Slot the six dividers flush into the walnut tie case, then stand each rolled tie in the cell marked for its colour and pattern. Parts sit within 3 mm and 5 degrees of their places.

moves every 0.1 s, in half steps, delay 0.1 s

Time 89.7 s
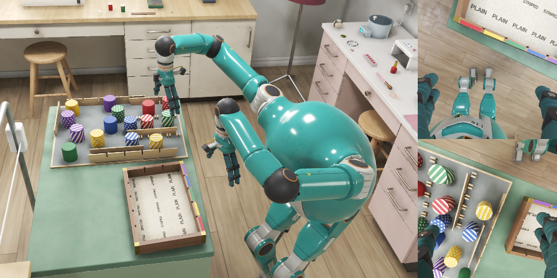C539 R471754608500600500555500417126t500425646i512574647m488574647e516722663 L523759526499600501445499584126t500575645i512426647m488426647e558715461

hold
B500498499
B499493496
B498486492
B496479488
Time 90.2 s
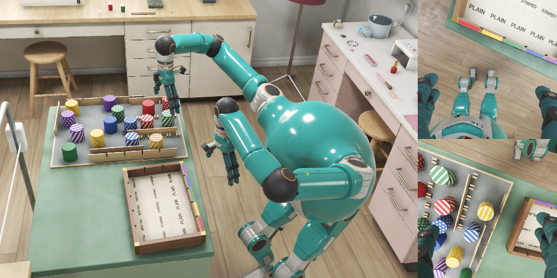C539 R470754612500600501554500416126t500425646i512574647m488574647e516722666 L522759529499600501446499584126t500575645i512426647m488426647e556715464

B495474485
B495470483
B494467482
B494466481
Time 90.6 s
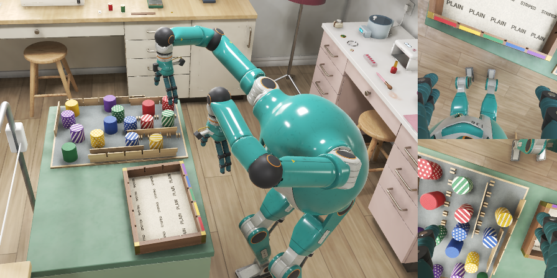C539 R468754631500600500550500413126t500425646i512574647m488574647e516722683 L516759546499600501450499587126t500575645i512426647m488426647e546715478

B494467481
B495469483
B495473485
B496478487
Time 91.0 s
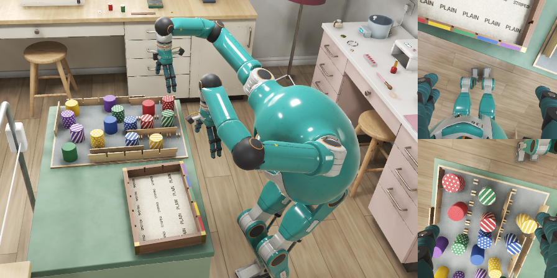C539 R467754651500600500545500411126t500425646i512574647m488574647e517722700 L510759564499600500455499589126t500575645i512426647m488426647e537715495

B497484490
B499491495
hold
hold
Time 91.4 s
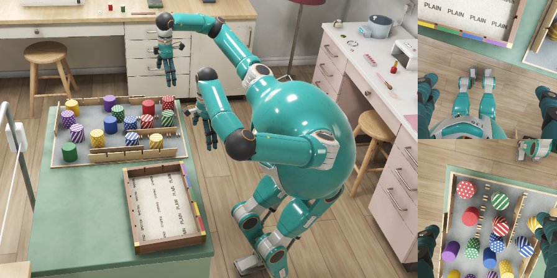C539 R466754658501600500544500410126t500425646i512574647m488574647e518722706 L508759570499600500457499590126t500575645i512426647m488426647e534715500

hold
hold
hold
hold
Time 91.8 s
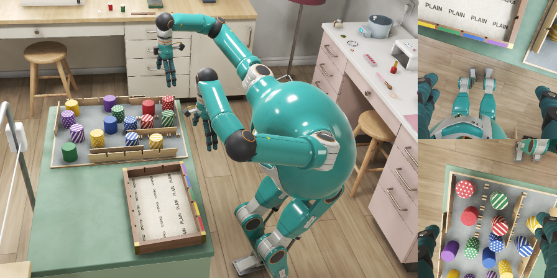C539 R467754658500600500544500410126t500425646i512574647m488574647e518722706 L508759570499600501457499590126t500575645i512426647m488426647e534715500

hold
R494500503t500502500i500498500m500498500 L505500493
R487502507499502501500t500511500i500489500m500489500 L509498486
R486504508t500512500i500488500m500488500 L517496474
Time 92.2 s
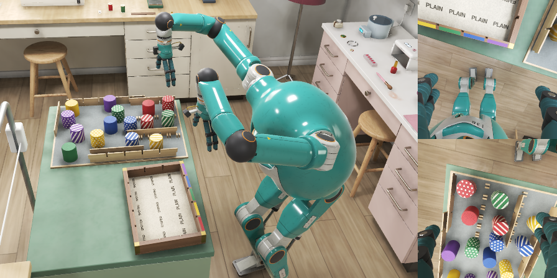C539 R465754658500600500543500410124t500429646i512570647m488570647e518722706 L509759568499600501457499590126t500575645i512426647m488426647e534715499

R486502508500502500500t500510499i500489499m500489499 L523496463
R487502507500502500500t500507499i500490499m500490499 L530496450
R487502507499502501500t500506500i500489500m500489500e494508500 L536494442
R486502508499502501500t500506500i500488500m500488500 L542492434
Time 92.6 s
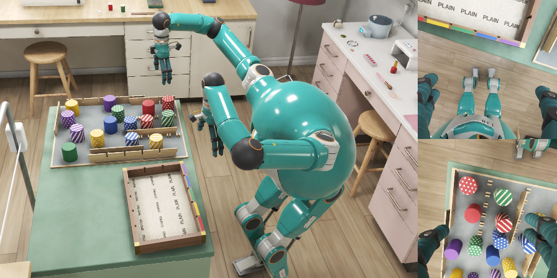C539 R462755660500600499542499409097t500441645i512555646m488555646e517722706 L515758558499600501457499590126t500575645i512426647m488426647e540715488

R486502508499502501500t500506500i500487500m500487500 L545492428
R486504508500502500500t500508500i500488500m500488500 L547494421
R486502508500502500500t500508500i500488500m500488500 L550492419
R487502507499502501500t500509500i500488500m500488500 L553490416
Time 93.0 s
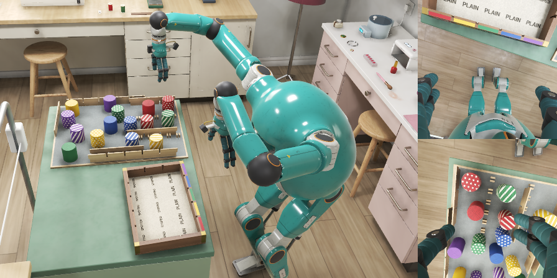C539 R459756662499600499540499409074t500449646i512540647m488540647e516723705 L525757542498600501457499590126t500575645i512426647m488426647e552716473

R487502507499504501500t500509500i500488500m500488500 L554490414500500497500
R486502508t500509500i500488500m500488500 L553492416e591504443
R484502506500502503500t500509500i500488500m500488500 L551492417
R486502508t500512500i500488500m500488500 L551490420
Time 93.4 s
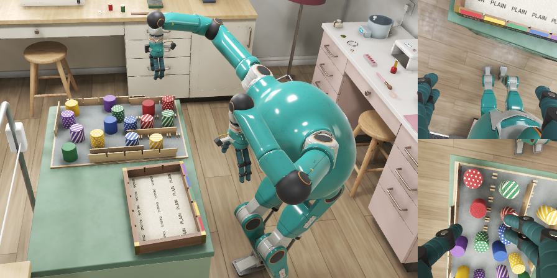C539 R456756663498600498539499408049t500460646i512526647m488526647e515723704 L536755523499600501457499590126t500575645i512426647m488426647e572718460

R486500508499502501500t500512500i500489500m500489500 L547490424
R486502508t500512500i500495500m500495500 L541494432
R486502508500502500500t500512500i500495500m500495500 L538494438
R486502508t500512500 L532494449
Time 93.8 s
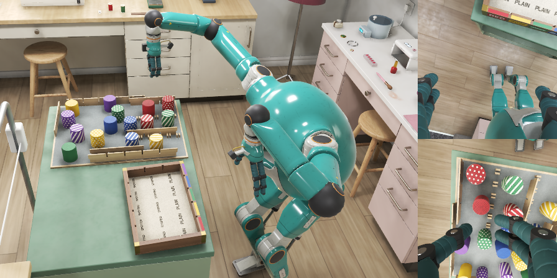C539 R453756665498600497537498407025t500474646i512517647m488517647e515723704 L546753508499600501457499590126t500575645i512426647m488426647e592720454

R487502507499502501500t500503499i500495499m500495499 L527496459
R486502508499504501500t500512495i500489496m500489496 L518498470
R486502508t500504499i500498499m500498499 L512498481500500500500
Rt500512497i500494498m500494498
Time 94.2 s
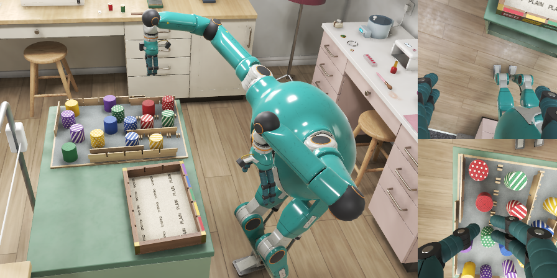C539 R450757667497600496536498407006t500486643i512509644m488509644e514723703 L550752501499600501457499590126t500575645i512426647m488426647e602720453

Rt500497502i500506502m500506502 L500500497
Rt500497502
hold
hold
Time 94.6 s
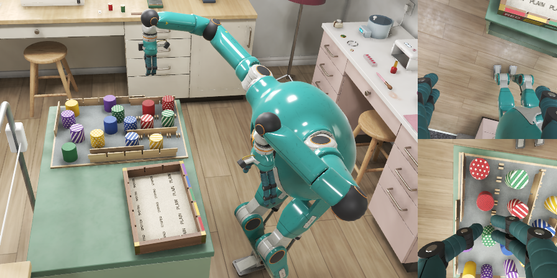C539 R449757667497600497536498407012t500484645i512514646m488514646e514723703 L550752500499600501457499590126t500575645i512426647m488426647e602720453

R499504499
R494510497497500497500
R492520494495498494500
R488530490493498493500
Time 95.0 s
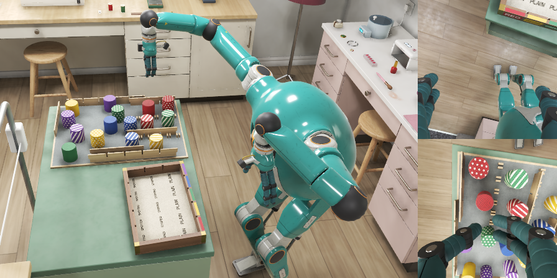C539 R449759666499600495536495407014t500484645i512515646m488515646e513723702 L550752500499600501457499590126t500575645i512426647m488426647e602720453

R484538488493498490500
R479544486491500487500
R476550489489500488500
R472552493488502490500
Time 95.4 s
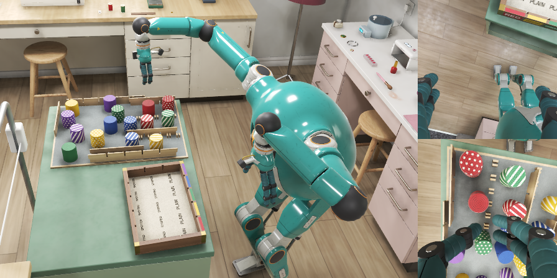C539 R445768663508599488536486408014t500484645i512515646m488515646e508723699 L550752500499600501457499590126t500575645i512426647m488426647e602720453

R468554497489504491500
R463552504492506494500e476496471
R461548511494508497500e477490469
R457538521497510503500e481488471
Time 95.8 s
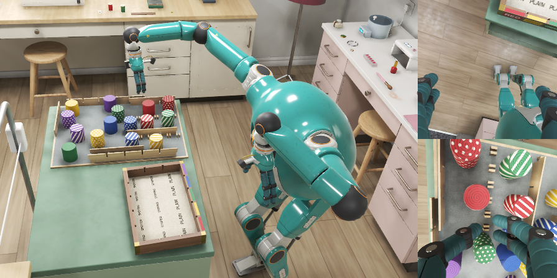C539 R437779664513597481531478407014t500484645i512515646m488515646e503722693 L550752501499600501457499590126t500575645i512426647m488426647e603720453

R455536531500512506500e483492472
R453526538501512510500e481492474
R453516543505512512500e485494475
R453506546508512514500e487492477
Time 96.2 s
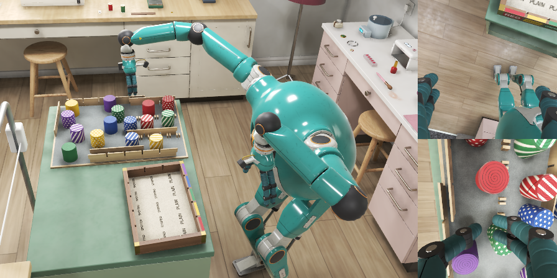C539 R427785672505598481524481405014t500484645i512515646m488515646e498720686 L550752501499600501457499590126t500575645i512426647m488426647e603720453

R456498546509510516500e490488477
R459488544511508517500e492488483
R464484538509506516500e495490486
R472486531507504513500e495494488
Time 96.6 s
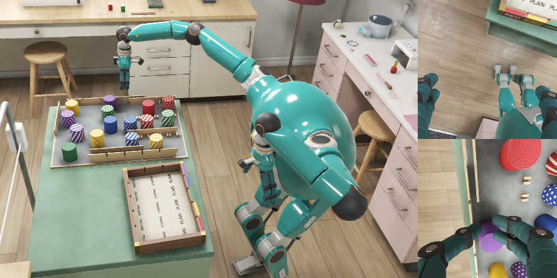C539 R418783681493599488519490402014t500484645i512515646m488515646e496718682 L550752500499600501457499590126t500575645i512426647m488426647e603720453

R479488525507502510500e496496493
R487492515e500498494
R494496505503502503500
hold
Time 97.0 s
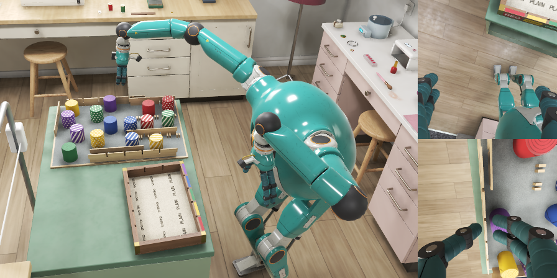C539 R414781685488599491519494402014t500484645i512515646m488515646e496717681 L550752500499600501457499590126t500575645i512426647m488426647e603720453

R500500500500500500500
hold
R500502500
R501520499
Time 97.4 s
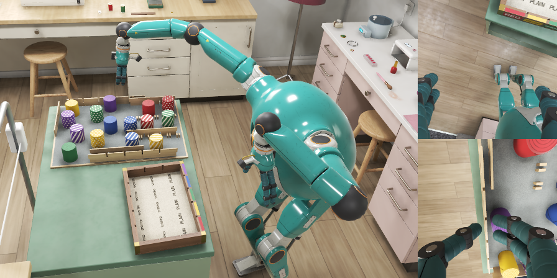C539 R414781685488599491519494402014t500484645i512515646m488515646e496717681 L550752500499600501457499590126t500575645i512426647m488426647e603720453

R503544500
R503560500500498500500
R501564501
R500558500
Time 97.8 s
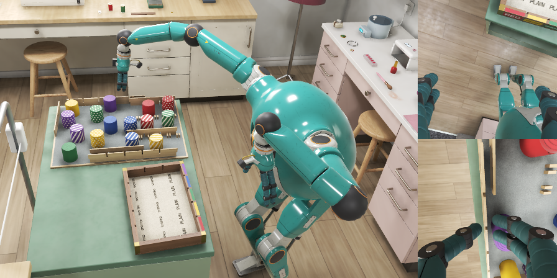C539 R415792685488599491519494402014t500484645i512515646m488515646e495720681 L550752501499600501457499590126t500575645i512426647m488426647e603720453

R501550499
R501542499
R499534501
R499520501
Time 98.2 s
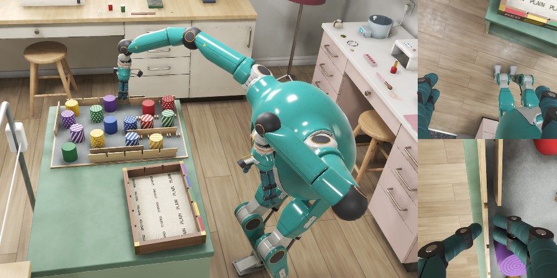C539 R415802685488599491520494402014t500484645i512515646m488515646e493723680 L550752500499600501457499590126t500575645i512426647m488426647e603720453

hold
hold
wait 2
Rt500504500i500496500m500496500
hold
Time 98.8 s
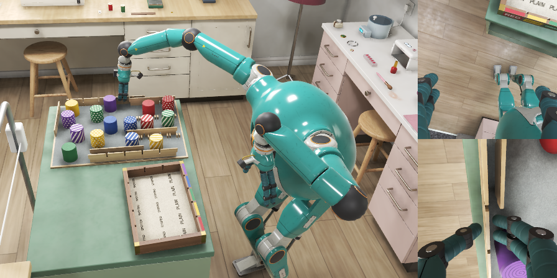C539 R415803685488599491520494402013t500484645i512514646m488514646e493724680 L550752500499600501457499590126t500575645i512426647m488426647e603720453

Rt500504500i500495500m500495500
Rt500504500i500495500m500495500
Rt500504500i500495500m500495500
Rt500504500i500495500m500495500
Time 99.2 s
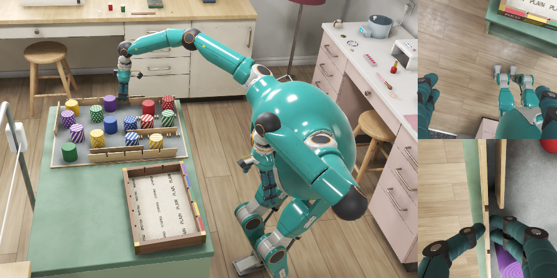C539 R415803685488599491520494402002t500489645i512509647m488509647e493724680 L550752500499600501457499590126t500575645i512426647m488426647e603720453

Rt500502499i500498499m500498499
Rt500514493i500490495m500490495
Rt500524485i500482490m500482490
Rt500529482i500478488m500478488
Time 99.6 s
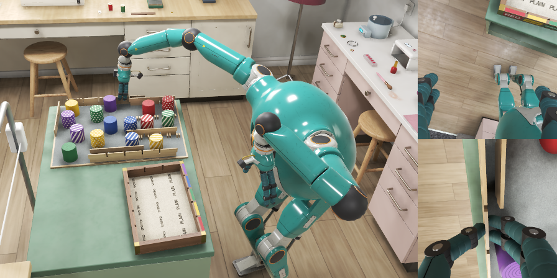C539 R415803685488599491520494402000t500491645i512507646m488507646e493724680 L550752500499600501457499590126t500575645i512426647m488426647e603720453

Rt500527483
Ri500478488m500478488e496494490
R500502500
Re494490481
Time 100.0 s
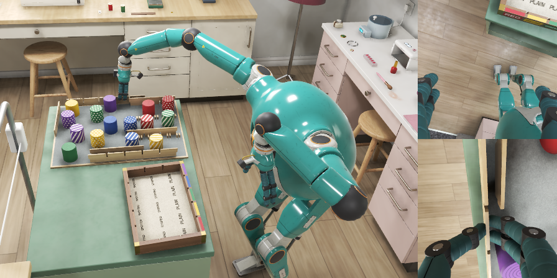C539 R415803685488599491520494402000t500492644i512507646m488507646e493723679 L550752500499600501457499590126t500575645i512426647m488426647e602720453

Re492488477
Re493488474
R501500499e492490477
Re491492478
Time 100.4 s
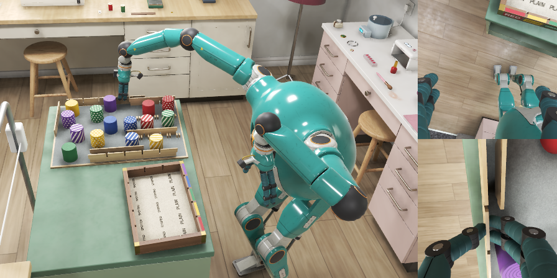C539 R415803685487599491520494402000t500492644i512507646m488507646e491720674 L550752500499600501457499590126t500575645i512426647m488426647e602720453

R500492500
R500466500
R500440500
R500420500
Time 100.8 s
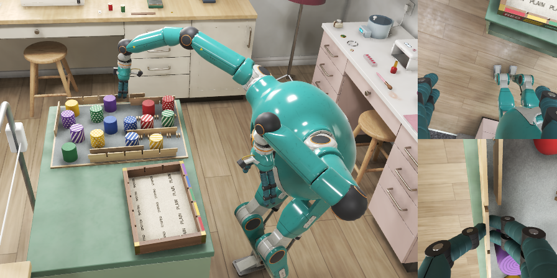C539 R415796685487599491520494402000t500492644i512507646m488507646e492717673 L550752501499600501457499590126t500575645i512426647m488426647e602720453

R507420499
R527440494500498500500
R547464489499496499500
R559476487499494499500
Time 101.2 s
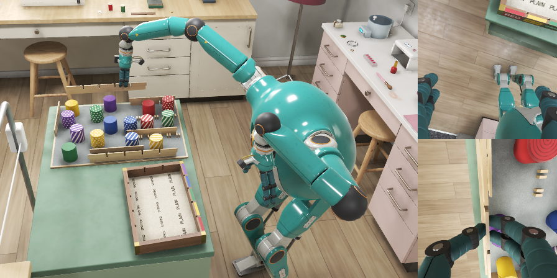C539 R420783684487599491521493402000t500492644i512507646m488507646e499706676 L550752500499600501457499590126t500575645i512426647m488426647e603720453

R570484484501494499500
R579492482501494499500
R590494480500494500500
R601494480500494500500e580446513
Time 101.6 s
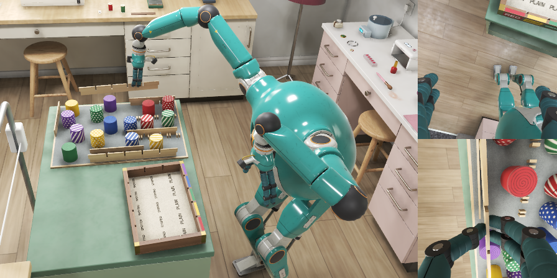C539 R437780681488599491525494403000t500492644i512507646m488507646e512693678 L550752500499600501457499590126t500575645i512426647m488426647e603720453

R603494482499494499500e585460525
R597496481499492499500e582474533
R590496480500492497500e582490544
R583496475500490497500e581510558
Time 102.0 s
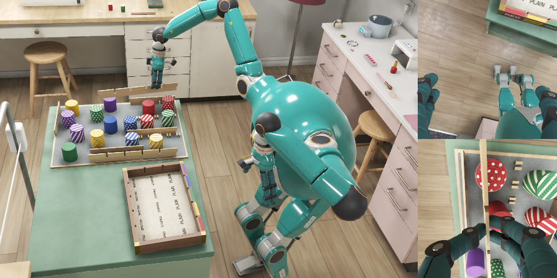C539 R458779677488599490529494405000t500492644i512507646m488507646e531687685 L550752500499600501457499590126t500575645i512426647m488426647e603720453

R579496471500490500500e579530565
R566496450500484500500e558540560
R548498423500474500500e525544551
R525500403499466499500e483548540
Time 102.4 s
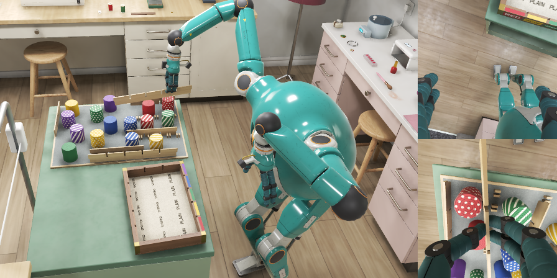C539 R473779666489599488541494409000t500492644i512507646m488507646e543694697 L550752501499600501457499590126t500575645i512426647m488426647e603720453

R503500394499464499500e447544525
R490502389499464499500e420542511
R487502389499464499500e406548505
R489502391497464500500e398566502
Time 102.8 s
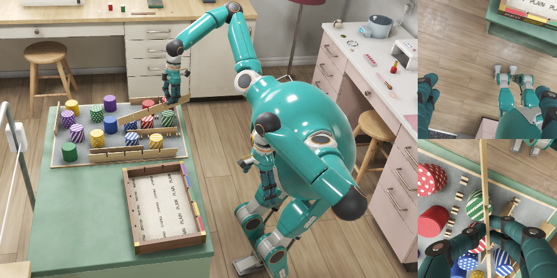C539 R472780642494599486564493423000t500492644i512507646m488507646e528704700 L550752500499600501457499590126t500575645i512426647m488426647e602720453

R489502391499466501500
R487502395499468501500
R487504400497468500500e378632465
R487504400497466500500
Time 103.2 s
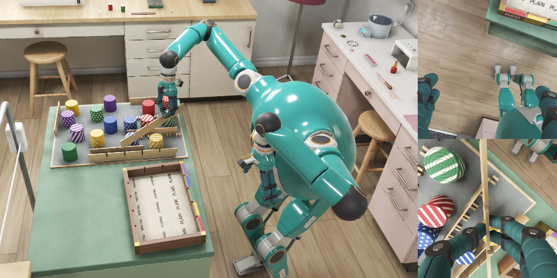C539 R469780620497599484581492442000t500492644i512507646m488507646e502729697 L550752501499600500457499590126t500575645i512426647m488426647e602720453

R489502396499466501500
R489504391500466500500
R489504388499464499500
R489504388497464500500
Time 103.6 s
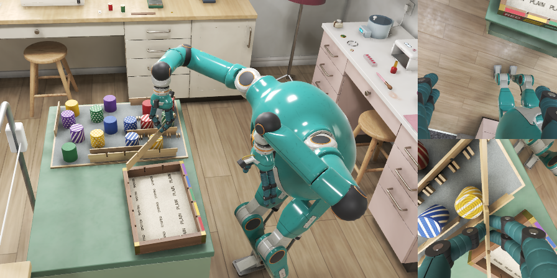C539 R467781597502599483593492465000t500492644i512507646m488507646e482746675 L550752500499600500457499590126t500575645i512426647m488426647e602720453

R489502391499464501500
R490502392499464501500
R489504391499464501500e473502394
R489504391497464500500t500526484m500477487e480482393
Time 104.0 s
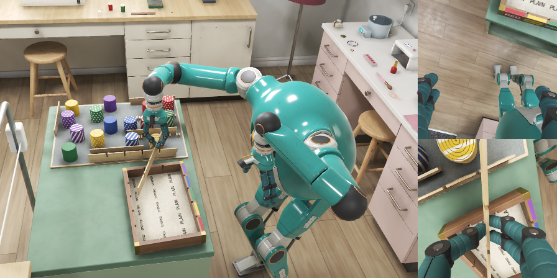C539 R464782573507598484599491491000t500492644i512507646m488507646e473750651 L550752500499600500457499590126t500575645i512426647m488426647e602720453

R489502391497464500500e489484393
R489504391499466501500
R489508393499466501500
R491518410497470500500
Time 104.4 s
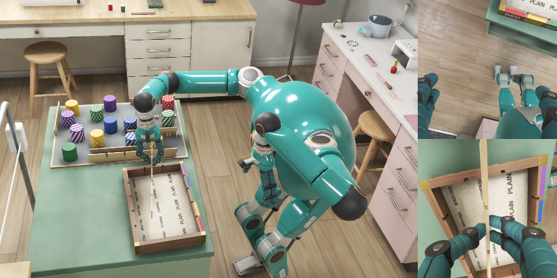C539 R461782550511598486598491517000t500492644i512507646m488507646e472747626 L550752500499600500457499590126t500575645i512426647m488426647e602720453

R494538446497482500500
R495544477
R497528494
R499508499499500501500
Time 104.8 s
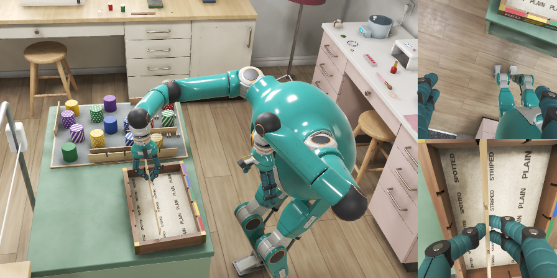C539 R460790542513598486596491525000t500492644i512507646m488507646e474750619 L550752501499600501457499590126t500575645i512426647m488426647e602720453

R500500500
hold
R499502501
R497506503501500499500
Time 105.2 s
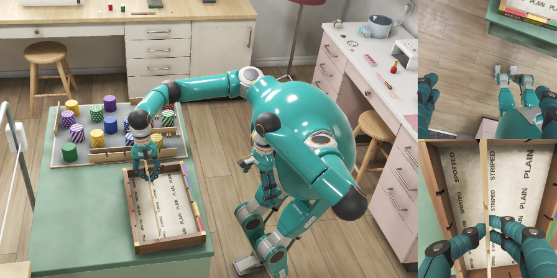C539 R460790542512598486596492526000t500492644i512507646m488507646e474750619 L550752500499600501457499590126t500575645i512426647m488426647e603720453

R497508506
R498508507501500499500
R498510507501500499500
R498508504501498499500
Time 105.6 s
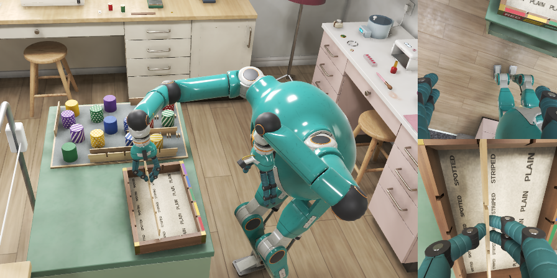C539 R460792543513598487596490526000t500492644i512507646m488507646e474751620 L550752500499600501457499590126t500575645i512426647m488426647e603720453

R499506501
R500506500
R500508500
R500508500
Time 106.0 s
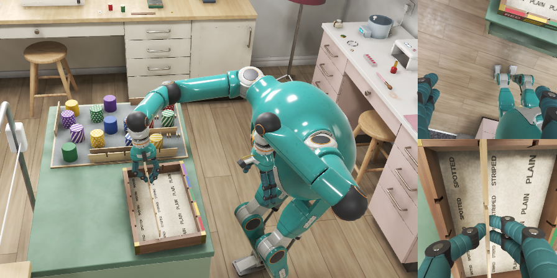C539 R460793544514598488596490526000t500492644i512507646m488507646e474752620 L550752500499600501457499590126t500575645i512426647m488426647e603720453

R500510500
R500510500
R500510500
R500510500
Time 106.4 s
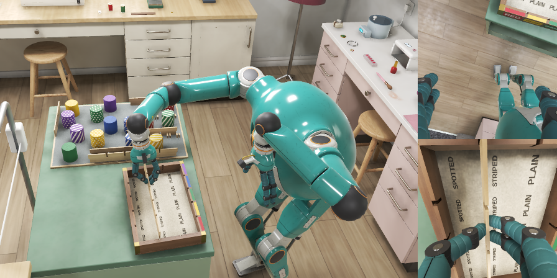C539 R460795544514598488596490526000t500492644i512507646m488507646e474753620 L550752500499600501457499590126t500575645i512426647m488426647e603720453

R500512500
R500510500
R500510500503500500500
R501508499504500502500
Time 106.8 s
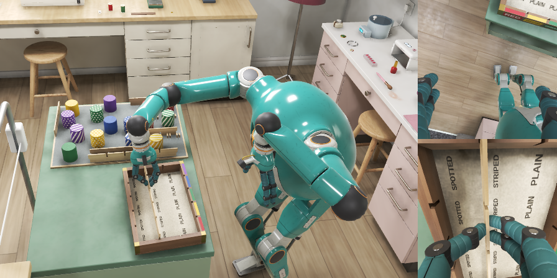C539 R460798544514598489596490526000t500492644i512507646m488507646e474754620 L550752501499600501457499590126t500575645i512426647m488426647e603720453

R500506497504500502500
R500506497
R500504494
R502504493
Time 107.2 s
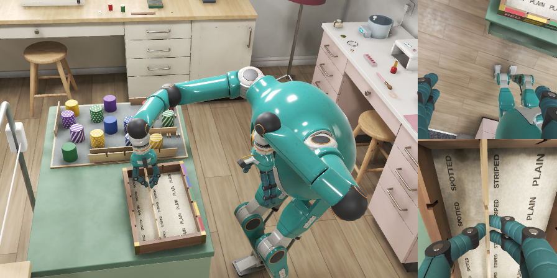C539 R460799543513599491596490526000t500492644i512507646m488507646e474754618 L550752500499600501457499590126t500575645i512426647m488426647e603720453

R502506496499500499500
R501510499496500498500
R501510501
R500510503
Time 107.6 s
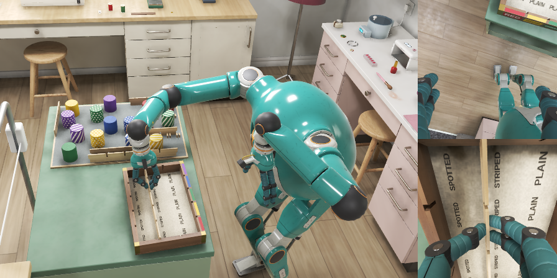C539 R460801543514598489596489526000t500492644i512507646m488507646e474755619 L550752501499600501457499590126t500575645i512426647m488426647e602720453

R499510501
R499512501t500525485i500477487
R500512500
R500512500
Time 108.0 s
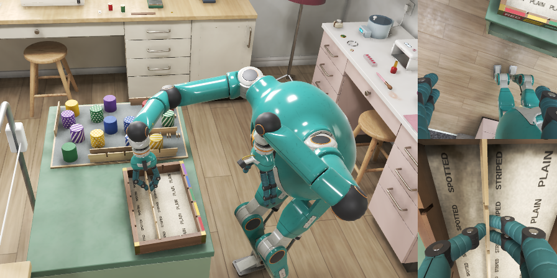C539 R460803543514598489596490526000t500492644i512507646m488507646e474757620 L550752500499600501457499590126t500575645i512426647m488426647e603720453

R500508500
hold
R500504500499500499500
hold
R500500500500500500500
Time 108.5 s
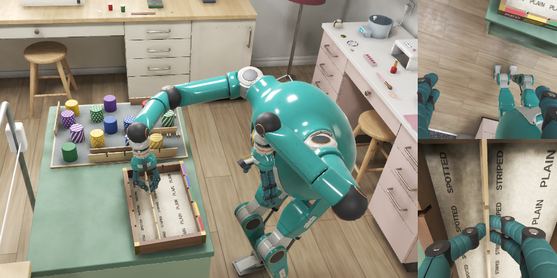C539 R460804543514598488596489526000t500492644i512507646m488507646e474757620 L550752501499600501457499590126t500575645i512426647m488426647e603720453

L500500500
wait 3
Rt500513493i500488494m500488494
Rt500499500i500499500m500499500
Rt500499500i500501500m500501500
Rt500498500i500503500m500503500
Rt500497500i500504500m500504500
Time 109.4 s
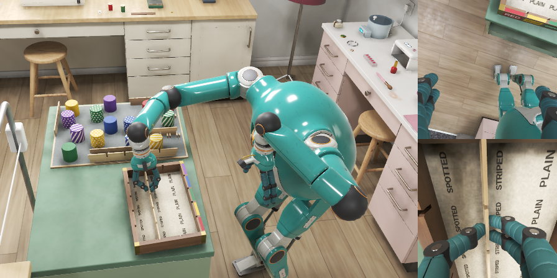C539 R460803543514598489596490526001t500490645i512508646m488508646e474757620 L550752501499600501457499590126t500575645i512426647m488426647e603720453

Rt500497500i500504500m500504500
Rt500497500i500504500m500504500
Rm500503500
Rt500498500i500502500
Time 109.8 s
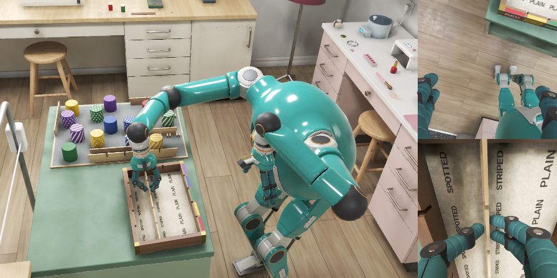C539 R460804543514598489596490526009t500486645i512513646m488513646e474757620 L550752501499600501457499590126t500575645i512426647m488426647e603720453

Rm500502500
R500484500t500498501i500501501
R500456500
R498430504500498500500i500501500
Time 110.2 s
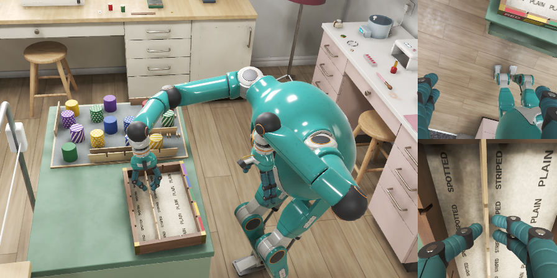C539 R460799543514598489596489526013t500484645i512515647m488515646e474755620 L550752501499600501457499590126t500575645i512426647m488426647e603720453

R495420510501492499500
R491434519503480497500
R488462528504470496500
R484488533506464497500e498474504
